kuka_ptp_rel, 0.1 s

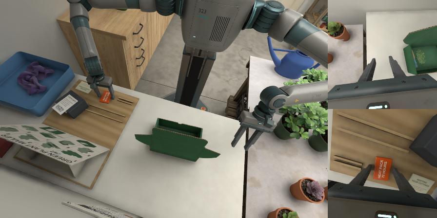R joints 66 85 -99 115 73 -62 32, 396 -522 23, 0 0 -100, 5 -100 0, 81. L joints 90 54 -104 126 58 -68 80, 589 242 170, 42 -8 -90, 0 -100 9, 50. Torso joints 808. Base. Camera 923 -77 875, -52 -7 -85, -22 97 5

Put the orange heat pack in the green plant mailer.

R: GRIP(77.2)
